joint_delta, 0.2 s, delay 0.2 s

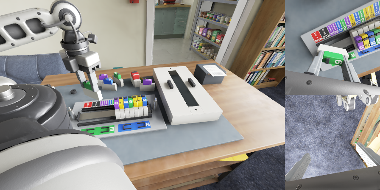R joints 10 121 17 112 -50 101 -153, 298 -358 301, 0 0 -100, 0 100 0, 110. L joints 82 122 -67 130 -76 100 30, 193 455 153, 0 0 -100, 35 -94 0, 42. Torso joints 378. Base. Head 49 40. Camera 96 64 411, 51 58 -64, 75 -66 0

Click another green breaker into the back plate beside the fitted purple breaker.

R500499499501499500500500 L517459502515503516380487 B500500500 E500500
